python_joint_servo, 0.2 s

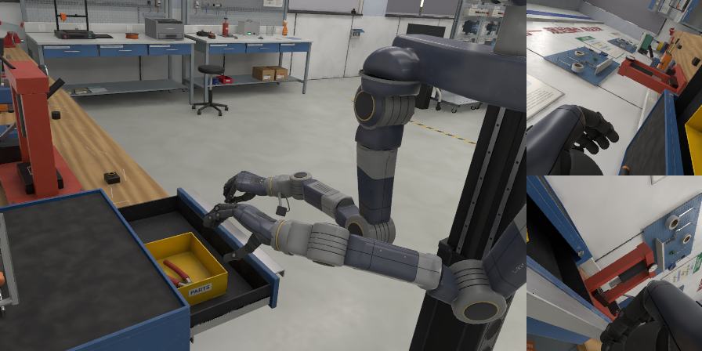R joints 99 -3 -1 86 80 -49 -109, 195 -635 101, 28 -63 -73, 71 -38 60, 0, tips 14 40 124, 21 49 125, 4 50 125, -12 51 122, -28 53 109. L joints -73 26 37 82 39 -37 -79, 435 -270 234, 52 -52 -67, 1 80 -61, 60, tips 15 -9 125, 21 -84 126, 4 -84 125, -12 -85 122, -28 -87 109. Torso joints 738. Camera 837 382 729, -55 -73 -41, -82 57 8
right.servo_j([1.723, -0.055, -0.021, 1.497, 1.391, -0.850, -1.907])
right.gripper.move(0.000)
right.move_thumb(0.014, 0.040, 0.124)
right.move_index(0.021, 0.049, 0.125)
right.move_middle(0.004, 0.050, 0.125)
right.move_ring(-0.012, 0.051, 0.122)
right.move_little(-0.028, 0.053, 0.109)
left.servo_j([-1.281, 0.445, 0.654, 1.435, 0.677, -0.650, -1.379])
left.gripper.move(0.060)
left.move_thumb(0.015, -0.009, 0.125)
left.move_index(0.021, -0.084, 0.126)
left.move_middle(0.004, -0.084, 0.125)
left.move_ring(-0.012, -0.085, 0.122)
left.move_little(-0.028, -0.087, 0.109)
torso.move(0.738)

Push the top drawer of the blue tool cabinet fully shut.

right.servo_j([1.715, -0.047, -0.019, 1.392, 1.488, -0.815, -2.040])
right.move_thumb(0.015, 0.046, 0.123)
right.move_index(0.021, 0.048, 0.125)
right.move_little(-0.027, 0.052, 0.109)
left.servo_j([-1.281, 0.445, 0.654, 1.434, 0.678, -0.650, -1.380])
